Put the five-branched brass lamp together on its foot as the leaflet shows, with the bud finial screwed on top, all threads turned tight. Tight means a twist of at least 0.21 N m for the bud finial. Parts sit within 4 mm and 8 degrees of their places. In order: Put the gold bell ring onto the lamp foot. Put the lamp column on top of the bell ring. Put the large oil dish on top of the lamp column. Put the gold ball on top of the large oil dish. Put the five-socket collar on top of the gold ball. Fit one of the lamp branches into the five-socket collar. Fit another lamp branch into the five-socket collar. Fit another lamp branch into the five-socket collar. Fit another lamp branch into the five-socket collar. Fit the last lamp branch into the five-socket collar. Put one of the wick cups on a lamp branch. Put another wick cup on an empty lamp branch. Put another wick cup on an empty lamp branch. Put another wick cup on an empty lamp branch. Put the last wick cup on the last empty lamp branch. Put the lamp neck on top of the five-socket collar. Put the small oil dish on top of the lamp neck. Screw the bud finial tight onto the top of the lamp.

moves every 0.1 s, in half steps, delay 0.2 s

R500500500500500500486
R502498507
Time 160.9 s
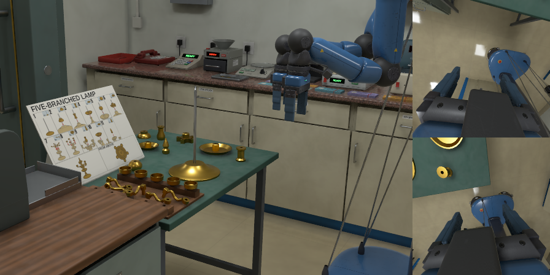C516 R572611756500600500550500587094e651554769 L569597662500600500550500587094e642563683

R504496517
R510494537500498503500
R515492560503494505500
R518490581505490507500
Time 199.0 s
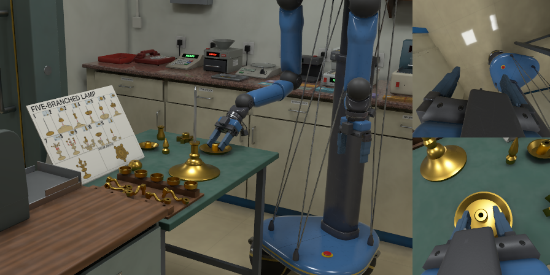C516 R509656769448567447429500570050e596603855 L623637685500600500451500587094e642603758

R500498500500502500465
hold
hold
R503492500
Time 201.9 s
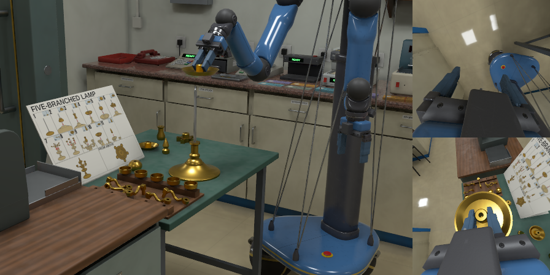C516 R492570713461567437415500553027e552580799 L623637685500600500451500587094e642603758

R496516489499498502500
R500508497
hold
hold
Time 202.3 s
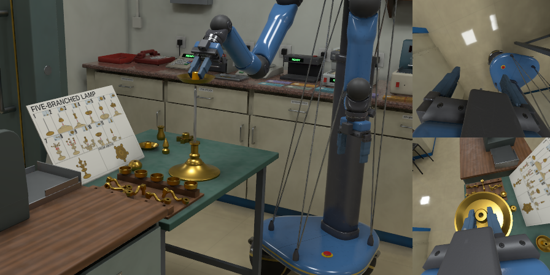C516 R490574707462567436414500550027e551580798 L623637685500600500451500587094e642603758

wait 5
R502496504
hold
hold
hold
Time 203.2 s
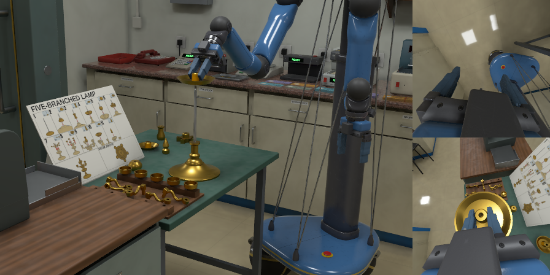C516 R490575707462567436414500550027e552580798 L623637685500600500451500587094e642603758

hold
R500500500
R498502499500500500500
R500502500
R500502500498500499500
R502506501
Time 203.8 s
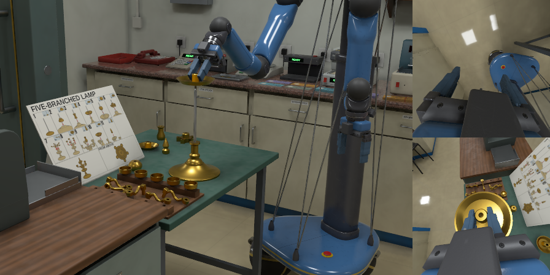C516 R489576706463567436414500550027e551580798 L623637685500600500451500587094e642603758

R502506501500500500500
R502506501
R502506501
R502508501
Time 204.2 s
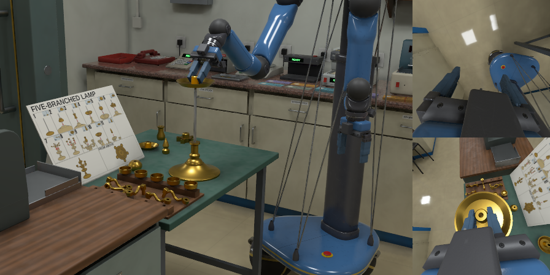C516 R489578706463567436414500550027e552580799 L623637685500600500451500587094e642603758

R502506501
R502506501
R502504501
R503502503
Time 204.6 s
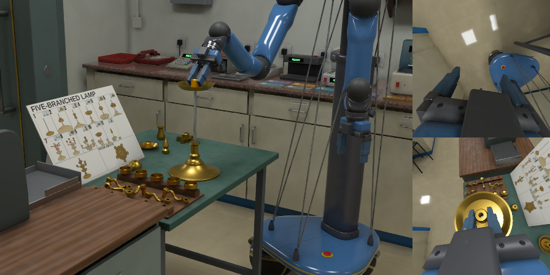C516 R489580706463567436414500550027e552581799 L623637685500600500451500587094e642603758

hold
R502496501
hold
hold
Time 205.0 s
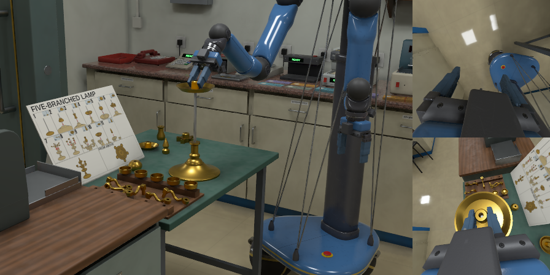C516 R489581706463567436414500550027e553582800 L623637685500600500451500587094e642603758

hold
R500506503
R502518501
R503538503
R502554501
R502570501
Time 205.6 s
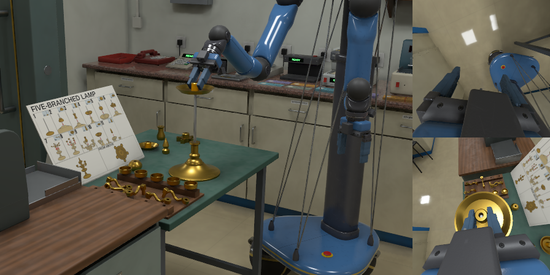C516 R489585706463567436414500550027e554583801 L623637685500600500451500587094e642603758

R502578501
R502584501
R500584503
R502582504
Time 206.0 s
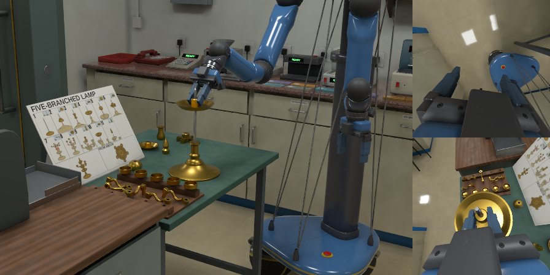C516 R489602706463567436414500550027e557587805 L623637685500600500451500587094e642603758

R502576504
R502564501
R502550501
R502532501
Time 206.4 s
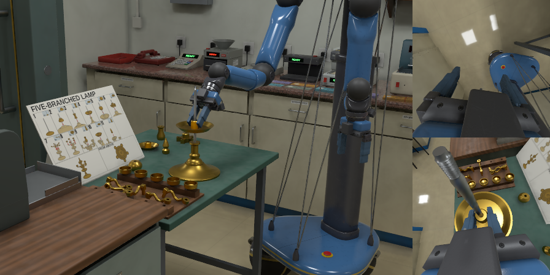C516 R489620706463567436414500550027e559589808 L623637685500600500451500587094e642603758

R502518501
R502508501
R502506501500500500525
hold
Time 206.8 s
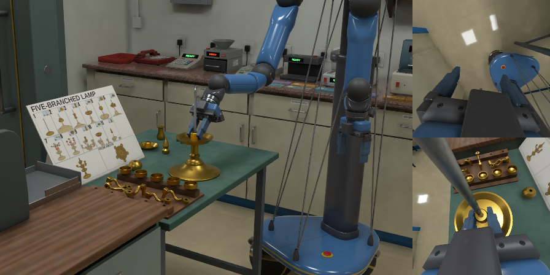C516 R489628706463567436414500550027e559589808 L623637685500600500451500587094e642603758

hold
hold
L500500500
hold
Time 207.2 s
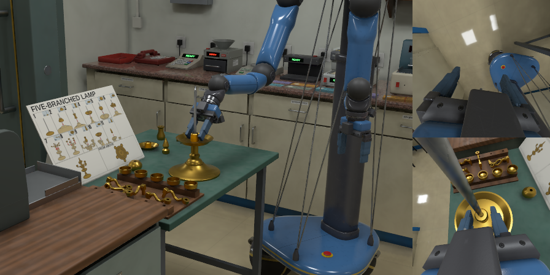C516 R489628706463567436414500550052e559589808 L623637685500600500451500587094e642603758

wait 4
R498500499
hold
R500500500
hold
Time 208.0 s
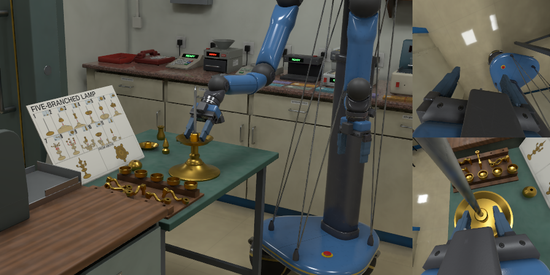C516 R489628706463567436414500550052e559589808 L623637685500600500451500587094e642603758

hold
R503494505
R507488511
R512478520
R517468530
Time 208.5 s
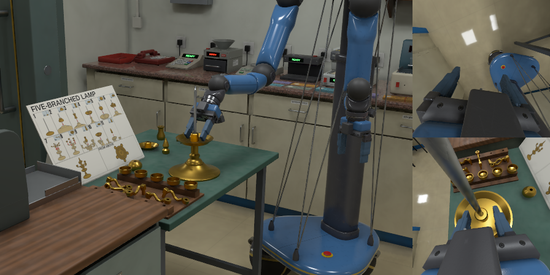C516 R490627707463567436414500550052e559590809 L623637685500600500451500587094e642603758

R517466538500496500500
R513468543500492500507
R501478551500484500500
R488490561500478500500
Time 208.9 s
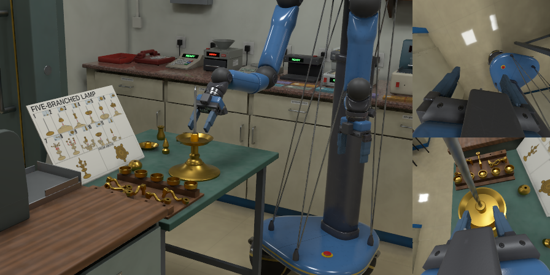C516 R493620715465567435412500548052e563594816 L623637685500600500451500587094e642603758

R473504569500474500500
R462514573500470500500
R456520573500468500500
R452522575500470500500
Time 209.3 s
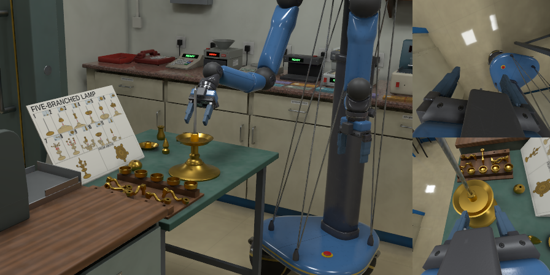C516 R488620730478567429405500530059e560596823 L623637685500600500451500587094e642603758

R451524576500472500500
R451524576500474500500
R455522575500478500500
R461516564500482500500
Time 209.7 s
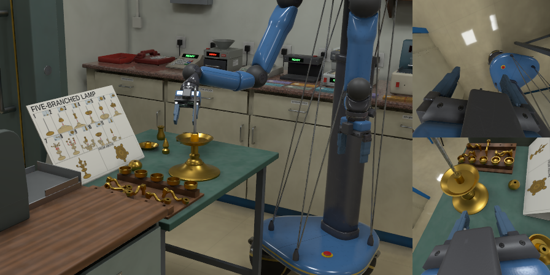C516 R478626746494567426400500509059e551594828 L623637685500600500451500587094e642603758

R474510546502490501500
R484506528502496501500
R494504513
hold
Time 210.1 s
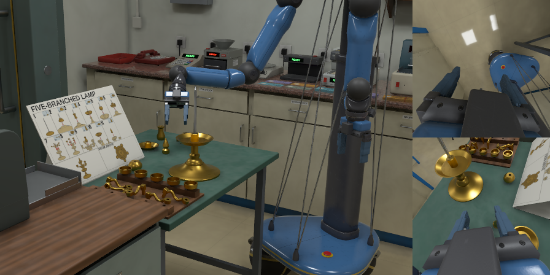C516 R471628757500567426400500500059e546591830 L623637685500600500451500587094e642603758

R500498500
hold
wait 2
B498502498
B492507492
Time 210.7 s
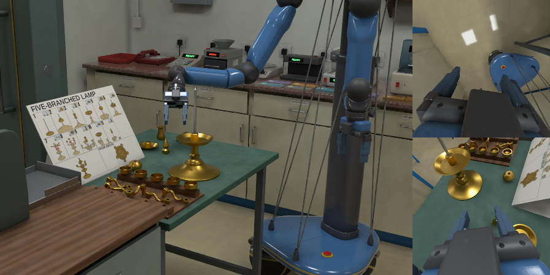C516 R471628758500567426400500500059e545591831 L623637685500600500451500587094e642603758

B484514483
B477521474
B471527467
B466532463
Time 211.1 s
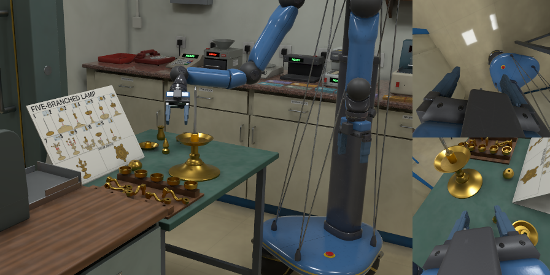C516 R475629762498567426400500503059e555591833 L623637684500600500454500589094e647603756

B464534460
B464534460
B466532461
B470528465
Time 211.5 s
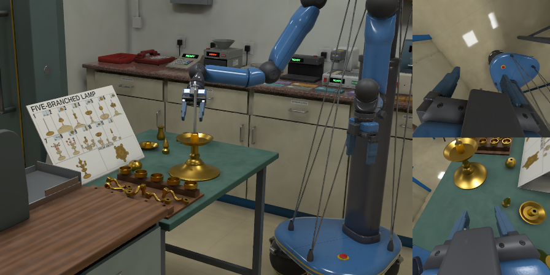C516 R491628775489567427401500515059e578591836 L630637680500600500465500594094e661603749

B476523471
B482517479
B489509488
B497504496
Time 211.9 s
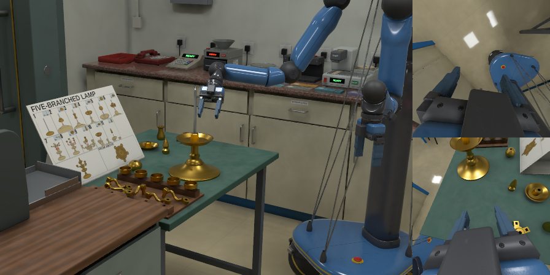C516 R505628785481567428403500525059e596591837 L634637676500600500474500597094e671603742

B504507497
B509515493
B512523489
B516532486
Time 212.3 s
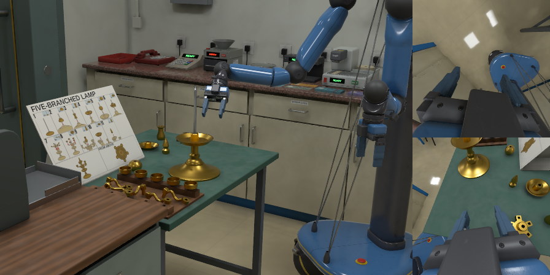C516 R506628786480567428404500526059e597591835 L632636675500600500476500597094e670603739

B520539483
B524545479
B526550476
B529554474
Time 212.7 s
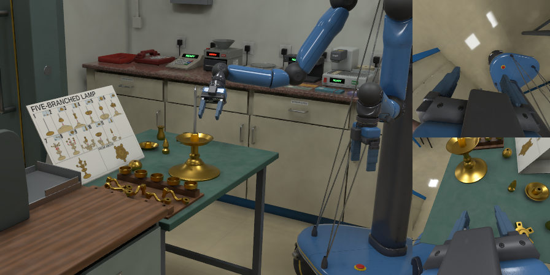C516 R502628777477567429405500531059e594591821 L623637660500600500481500598094e662603721

B531557473
B532559472
B532560471
B532560471
